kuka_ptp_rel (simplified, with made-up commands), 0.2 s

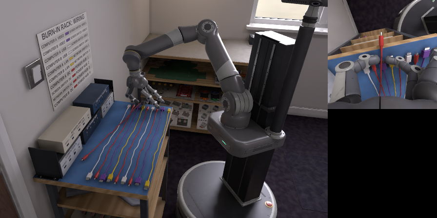R joints 91 46 70 99 -68 90 -172, 430 -351 12, -10 9 -99, -70 70 14, 14, tips 0 -20 158, 30 125 156, 0 18 160, -30 125 157. Torso joints 534. Base. Camera 811 856 756, -34 -78 -52, -92 38 3

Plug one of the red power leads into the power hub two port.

PTP_REL {A1 1.56, A2 1.71, A3 3.92, A4 -0.75, A5 -3.46, A6 3.96, A7 -0.15}
GRIP(14.1)
